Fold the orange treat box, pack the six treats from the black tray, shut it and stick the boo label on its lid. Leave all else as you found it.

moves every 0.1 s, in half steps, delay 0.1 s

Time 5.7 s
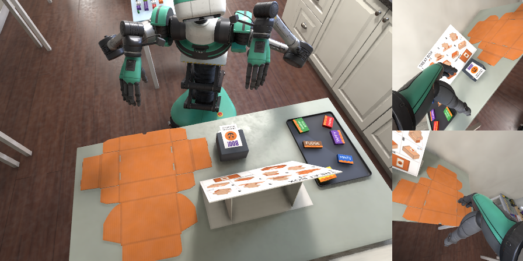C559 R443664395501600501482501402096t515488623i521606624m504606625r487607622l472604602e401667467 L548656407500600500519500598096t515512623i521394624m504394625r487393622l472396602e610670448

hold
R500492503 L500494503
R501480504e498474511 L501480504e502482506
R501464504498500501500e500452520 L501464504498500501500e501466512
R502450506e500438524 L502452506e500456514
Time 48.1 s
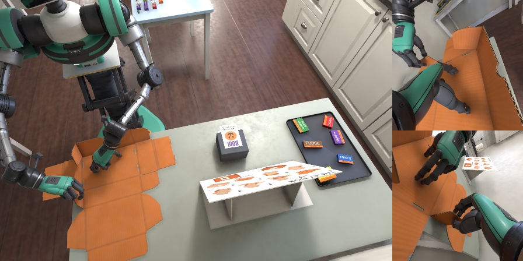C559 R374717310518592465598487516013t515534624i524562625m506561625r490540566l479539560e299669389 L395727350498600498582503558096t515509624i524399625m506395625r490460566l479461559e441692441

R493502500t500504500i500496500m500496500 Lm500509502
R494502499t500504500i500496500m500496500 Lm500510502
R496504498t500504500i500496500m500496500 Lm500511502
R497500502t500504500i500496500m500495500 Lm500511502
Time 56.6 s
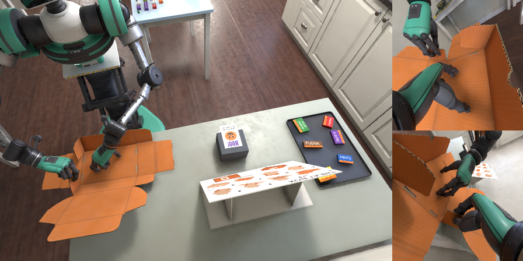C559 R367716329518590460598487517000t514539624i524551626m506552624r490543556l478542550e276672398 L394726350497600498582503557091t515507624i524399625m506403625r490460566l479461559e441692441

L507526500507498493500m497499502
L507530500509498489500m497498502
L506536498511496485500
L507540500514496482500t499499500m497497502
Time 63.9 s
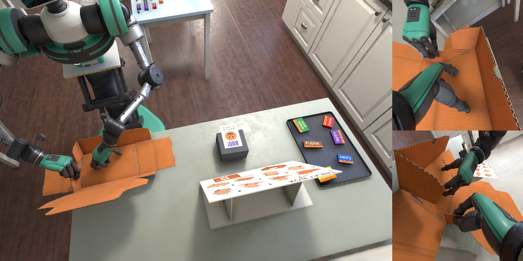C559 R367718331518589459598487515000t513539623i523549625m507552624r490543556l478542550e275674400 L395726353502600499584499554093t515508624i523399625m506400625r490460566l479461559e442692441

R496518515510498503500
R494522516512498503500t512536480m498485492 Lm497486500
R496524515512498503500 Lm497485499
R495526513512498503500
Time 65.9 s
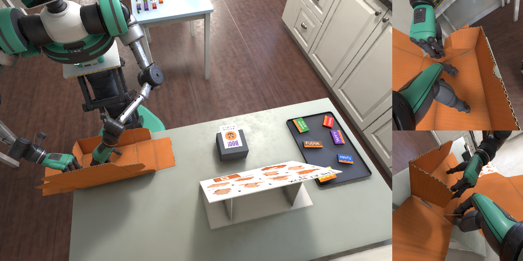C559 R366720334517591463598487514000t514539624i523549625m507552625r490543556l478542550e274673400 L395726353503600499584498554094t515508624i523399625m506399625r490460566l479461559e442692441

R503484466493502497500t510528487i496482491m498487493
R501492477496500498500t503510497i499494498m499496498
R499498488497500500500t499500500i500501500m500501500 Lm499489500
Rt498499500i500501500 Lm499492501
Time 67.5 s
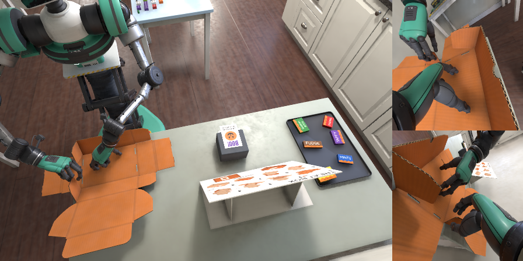C559 R367716329518589458598487514026t515526624i524567626m507567625r490540565l479539559e275673399 L394726353502600499584498554096t515507624i523399625m506395625r490460566l479461559e442692441

R493432510536510509500t500488500i500512500m500513500 Lm500502503
R485420513541514510500m500510500
R470432514540514504500 Lm500503503
R433464509529516489500i500502500
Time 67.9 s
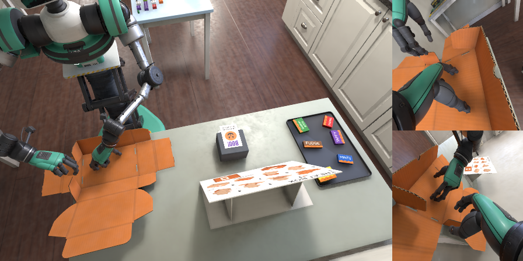C559 R364702332510597479599490503050t515515624i524579626m506580625r490540566l479539559e275665395 L394726352502600499584499554095t515507624i523399625m506395625r490460566l479461559e442692441

R396496506518518477500e418492554 Lm500504503
R373516507512520469500e403492577 Lm499505503
R369524505510520466500e412490583 Lm499505502
R385542504507518465500 Lm500505502
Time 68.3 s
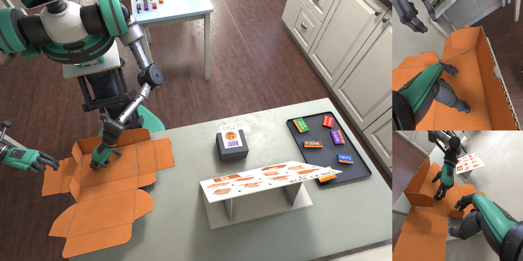C559 R346700335523597489597476489052t515514624i524580626m506580626r490540566l479539559e261664405 L394726352502600499584499554095t515507624i523399625m506396625r490460566l479461559e442692441

R405564501506514467500 Lm500505502
R430592496501506467500
R454606494495502469500 Lm500506503
R478578496496502481500 Lm500507503
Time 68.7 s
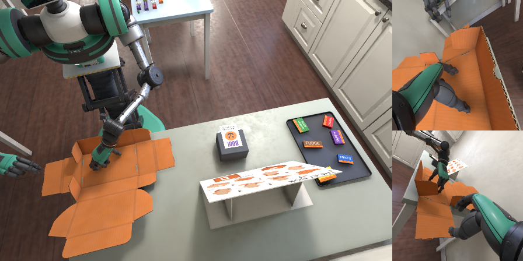C559 R325714336548587489585450480052t515514624i524580626m506580626r490540566l479539559e254671419 L394726352502600499584498554095t515507624i523399625m506396625r490460566l479461559e442692441

hold
R499506496500500500500 Lm500507503
hold
Lm500508503
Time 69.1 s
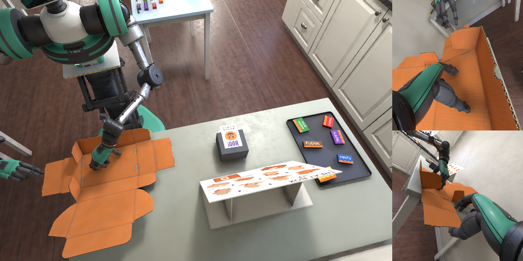C559 R323721336553584487581445480052t515514624i524580626m506580626r490540566l479539559e255674420 L394726352502600499584498554095t515507624i523399625m506397625r490460566l479461559e442692441

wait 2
R502502496 Lm500509503
R501502494
R501504494
hold
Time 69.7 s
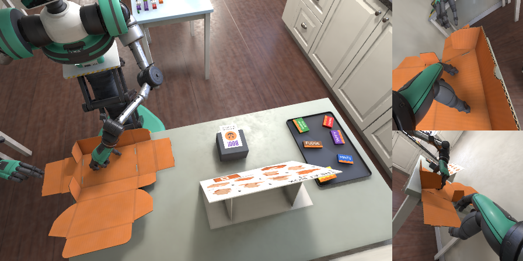C559 R323721335553584487581445480052t515514624i524580626m506580626r490540566l479539559e255674419 L394726352502600499584498554095t515507624i523399625m506397625r490460566l479461559e442692441

Lm501510504
hold
R502514496
R503536498 Lm500510503
R502550499 Lm500511503
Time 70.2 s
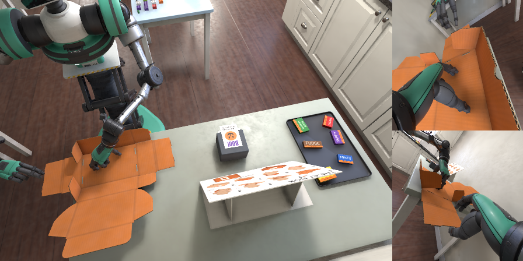C559 R323723335553584487581445480052t515514624i524580626m506580626r490540566l479539559e256676419 L394726352502600499584499554094t515507624i523399625m506397626r490460566l479461559e442692441

R500554497e517518496
R512542499 Lm500511502
R530520503
R541506505
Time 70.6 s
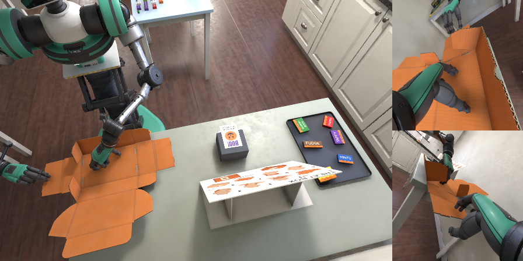C559 R325732336553584487581445480052t515514624i524580626m506580626r490540566l479539559e259679419 L394726352502600499584499554094t515507624i523399625m506398625r490460566l479461559e442692441

R543502506
R535500504
R518500502
R506490498 Lm501511503
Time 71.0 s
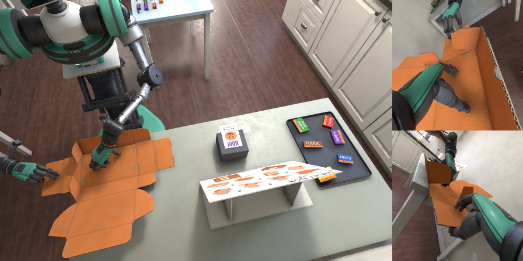C559 R333732338553584487581445480053t514513624i524580626m506580626r490540566l479539559e260680419 L394726352502600499584499554094t515507624i523399625m506398625r490460566l479461559e442692441

R503470498
R506450498
R506438498t501501501e476466500
R512436499e477464499
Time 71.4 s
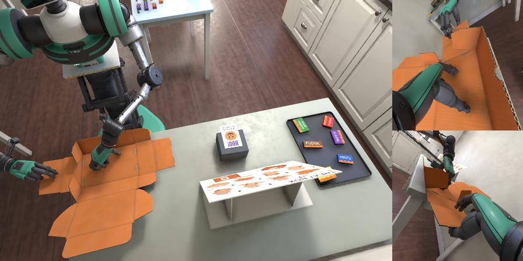C559 R333724338553584487581445480053t514513624i524580626m506580626r490540566l479539559e256676419 L394726352502600499584499554094t515507624i523399625m506398625r490460566l479461559e442692441

R520436500t501501500 Lm500512503
R527440503
R532442504
R538446505
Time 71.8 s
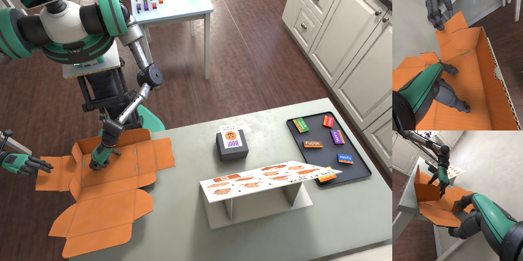C559 R337712339553584487581445480053t515513625i524580626m506580626r490540566l479539559e254671418 L394726352502600499584498554094t515507624i523399625m506398625r490460566l479461559e442692441

R543450506t501501500
R550454508t501502500
R555460508
R560468509e509492481
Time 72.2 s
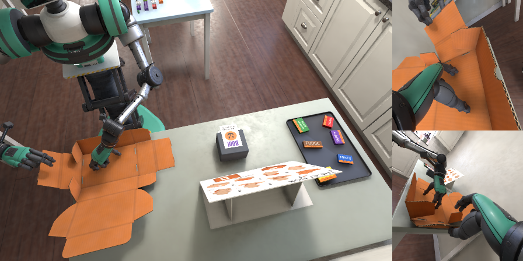C559 R348699341553584487582446480053t515512624i524580626m506580626r490540566l479539559e254668415 L394726352502600499584498554094t515507624i523399625m506398625r490460566l479461559e442692441

R563474509e512494479 Lm500512503
R566482510
R567490511t501502500
R567498511 Lm501513503
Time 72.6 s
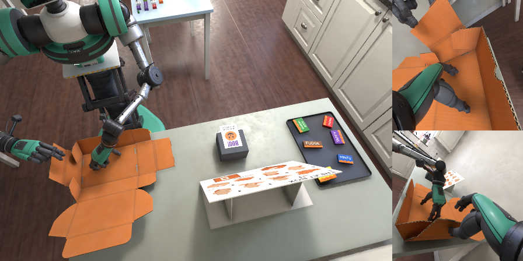C559 R359695343553584487582446480052t515513624i524580626m506580626r490540566l479539559e257667411 L394726352502600499584498554094t515507624i523399625m506398625r490460566l479461559e442692441

R563504509
R557508508
R549512507t501501500
R534510503
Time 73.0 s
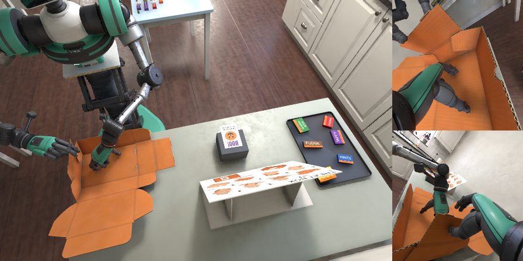C559 R374695346553584487582446480052t515514624i524580626m506580626r490540566l479539559e264670406 L394726352502600499584499554094t515507624i523399625m506398625r490460566l479461559e442692441

R516506498
R506504498
Rt501501500
hold
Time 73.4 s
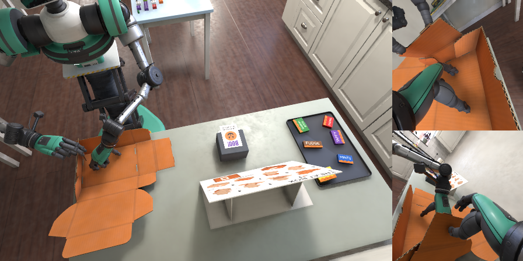C559 R377696347553584487582446480052t515514624i524580626m506580626r490540566l479539559e265670405 L394726352502600499584499554094t515507624i523399625m506398625r490460566l479461559e442692441

hold
hold
R466496487t501500500
R432490480e463482524
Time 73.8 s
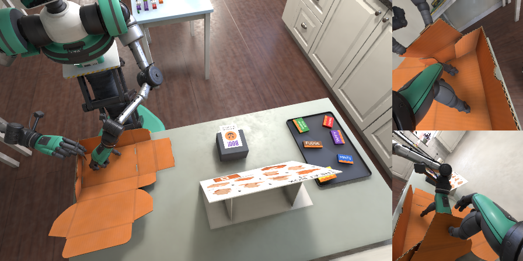C559 R377696347553584487582446480052t515514624i524580626m506580626r490540566l479539559e265670405 L394726352502600499584499554094t515507624i523399625m507398625r490460566l479461559e442692441

R418494478e460482531 Lm500514503
R418504478t500497501i500502500m500502500e468488530
R420518478t500492500i500507500m500507500e472494530
R422524477t500497500i500502500m500502500e477496526 L507530507
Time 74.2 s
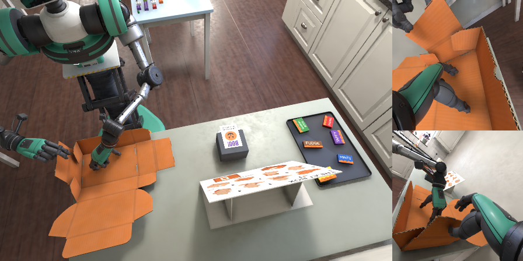C559 R358695343553584487581445480055t516512625i524581626m506581626r490540566l479539559e256667412 L394726352502600499584499554094t515507624i523399625m506398625r490460566l479461559e442692441

R432518477502500503500t500494500i500506500m500506500 L506512505509500491500m500513502
R445500478504500509500t499493500i500507500m500508500 L505490504505500494500m500514502
R464460484504500519500 L503470500502500499500
R489424491505498528500 L504448495498500501500t500498500i501504500m500502499
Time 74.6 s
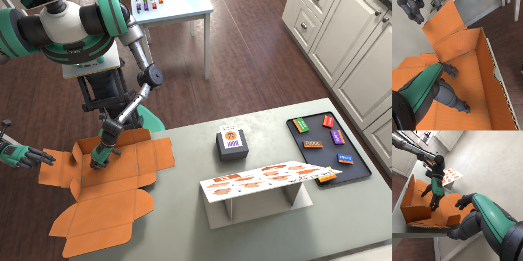C559 R345697339551585488583448479068t515505625i524588626m506588626r490540566l479539559e253665414 L394725353503600500584497554090t515507624i523399625m506407627r490460566l479461559e442692441

R542430507510494537500 L533430494498500501500t500492500i501510500m500499498
R590458519510490545500 L564420493501500502500t500489500i500513500m500502498
R614492519509490543500 L582420498502498503500t500489500i500513500m500509499
R616520515507492534500 L583428510501496504500t500490500i500513501m500512500
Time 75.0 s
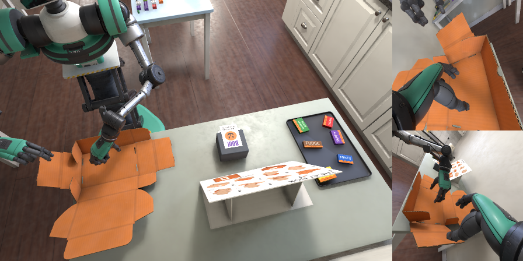C559 R352685340527596495594473481076t515501625i524592626m506593626r490540566l479539559e260659404 L401711352502600499584499554075t515500625i524408625m506411626r490460566l479461559e446688439

R612540516504494527500e590504440 L577450539496486508500t500490500i500513500m500512500
R602550516501496519500e585506454 L570474570493476510500t500490500i500505500m500505500
R585560513500498514500 L566494596491470511500t500491500i500505500m500503500
R564570511501498509500 L563504605489466513500t500497500i500503500m500503500
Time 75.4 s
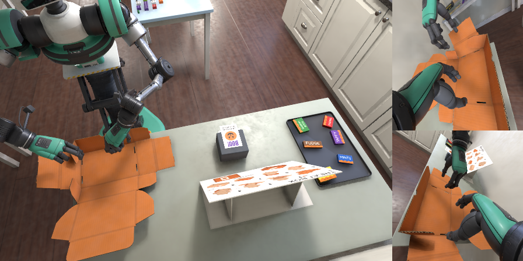C559 R377694343504600500599496485076t515501625i524592626m506593626r490540566l479539559e284661389 L420699362496600494576507565048t515486625i524423625m506424625r490460566l479461559e460690456

R538586505501498504500 L562508608489464513500t501486498i499511499m500510498r500500498l500500498e534524658
R516598501 L557512600489468513500t500498500i500501500m500501500r499500500l500500501e514516654
R503600500 L532536566491474511500m500497500r500500501l500500501
R500594500 L505564528491482509500m500495501r500500501
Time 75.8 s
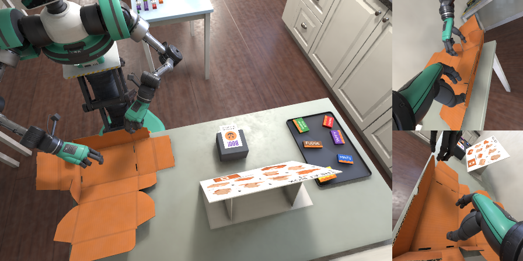C559 R384710344500600501599500486076t515501625i524592626m506593626r490540566l479539559e290666389 L431701382490598484558519579032t516477624i523430625m506430624r490460565l479461559e464693482

R500560500 L490582500491488509500i500498500
R500522500 L482584486490492507500
L487554489
L496520498498498501500
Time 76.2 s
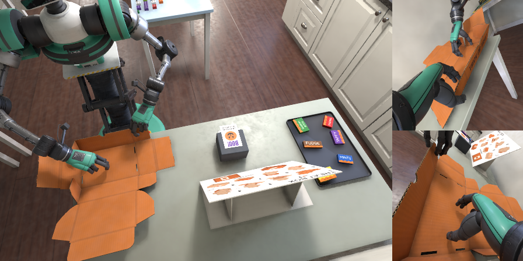C559 R384724345500600500599500486076t515501625i524592626m506593626r490540566l479539559e291671391 L430716383486596476548528583041t515481625i524425625m506425625r490460566l479461560e456698495

hold
hold
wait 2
R498498501
R498498504
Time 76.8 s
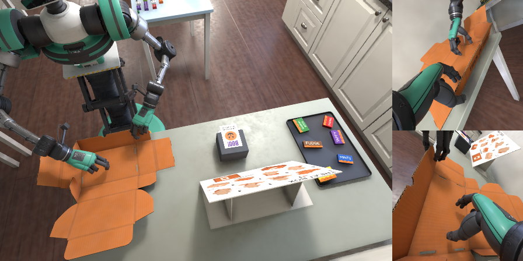C559 R384723345500600500599500486076t515501625i524592626m506593626r490540566l479539559e291671391 L430719383485596475547529583041t515481625i524425625m506425625r490460566l479461560e455699495

hold
hold
hold
R504520502500500507500
R505540504501500512500 L501496494500502500500
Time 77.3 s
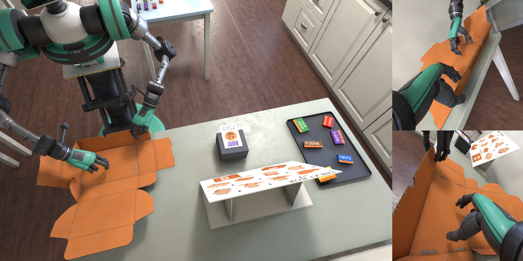C559 R384724345500600500599500486076t515501625i524592626m506593626r490540566l479539559e291671391 L430719383485596475547529583041t515481625i524425625m506425625r490460566l479461560e455699495

R505542504 L507484465503512498500
R503534500 L508474435507522495500
R497528500 L491474423508536494500e515484376
R496528501i499502500 L469482422509548491500e501480367
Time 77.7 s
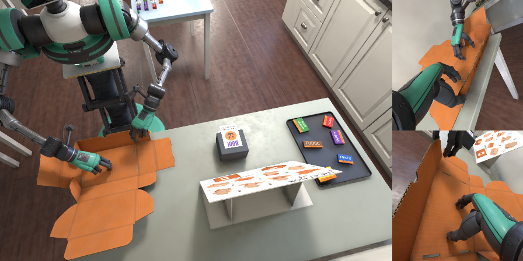C559 R385729346498600500599502486075t515501625i524590626m506590625r490540566l479539559e293673392 L431715374485597480558525578042t515483625i524425625m506425625r490460566l479461560e459697477

L446486435507550490500t500498499e489478378
Ri499503500m500503501 L430490457507546490500t500496499
L418496482510540486500
Rm500504501 L416504503510532483500
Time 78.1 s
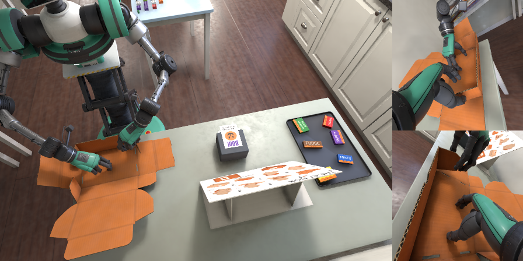C559 R385729346499600500599501487075t515501625i524590626m506590625r490540566l479539559e293673392 L418712363487599491584515552043t515483624i524425625m506425625r490460566l479461560e456692454

Rt501500500i499504500 L426514524508524484500t500496500
Rm500505501 L440520536506520488500t501496500
Ri499504500 L455522540504514492500
Ri499505500m500505501 L468522535504508495500
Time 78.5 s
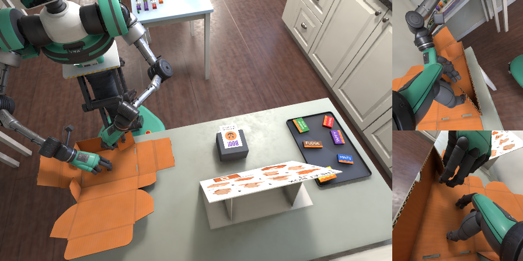C559 R385729346499600500599501487075t515501625i524591626m506591625r490540566l479539559e293673392 L403715369498600498593502537040t514480624i524425625m506425625r490460566l479461560e453693452

Ri499505499m500505501 L484516519
Rm500505501
Rm500505501 Lt502499500
Rm500506501
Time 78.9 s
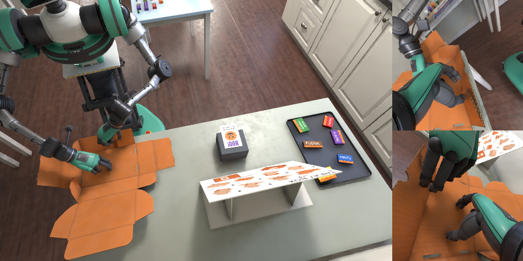C559 R385729346499600500599501487077t515501625i523593625m506591625r490540566l479539559e293673392 L399717373500600500594500535039t514480624i524425625m506425625r490460566l479461560e452694453

L502502499500500500500t502500500
Ri500501500m499507502
Ri499500500 Lt502501500
Rt500501499i500499500m499508502 L502502496
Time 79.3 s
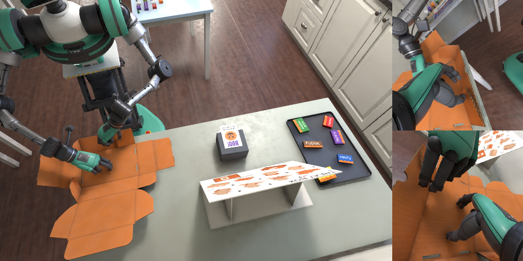C559 R385729346498600499599501487077t515501624i523595625m506591624r490540566l479539559e293673392 L399718373500600499594500535039t515480624i524425625m506425625r490460566l479461560e453694453

Lt503501500
Rt500502500i500498501m499508503 Lt503502500
Rm499509503
Ri500497501 L505498494
Rt500500501i501497500 L525486473499494506500t502502501
Rm499510502 L548472451497488510500t501501501
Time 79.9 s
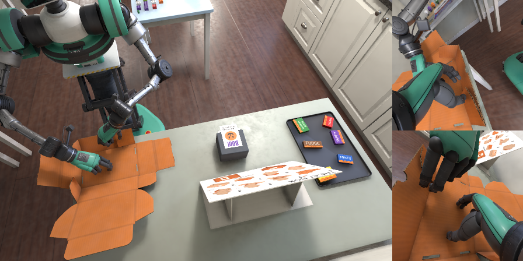C559 R385729346499600499599501486076t515502624i523594625m506590625r490540566l479539559e293673392 L400717373500600499594500535041t516481624i524425625m506425625r490460566l479461560e453694453

Rt500499500m499511502 L566466455497484512500t500501501
Ri500499500 L576464475493482515500t499502500i500497500m500497500
L583456500489484515500t498508500i500491500m500491500
R497522500t500497500i500502501m499515502 L585452513483488517500t498513499i500486500m500486500
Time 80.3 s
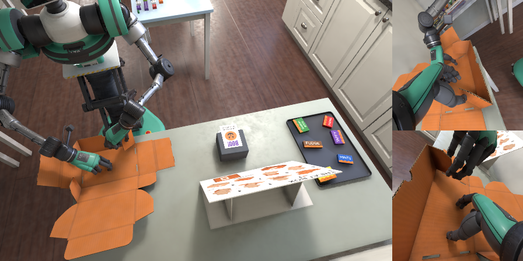C559 R385729346499600499599501486075t515501624i524592625m506591625r490540566l479539559e293673392 L414709366490599494588512546044t517483625i524424625m506424625r490460566l479461560e458691456

R498500501t500492500i500506501m499522500 L597460495472496513500t499512500i500488500m500488500
R501480504t500492500i500509500m499525499e502480489 L606474469463504510500
R513480511503500508500m500517497 L596494446461502511500t500503500
R520490520m501495500 L576510431462496515500
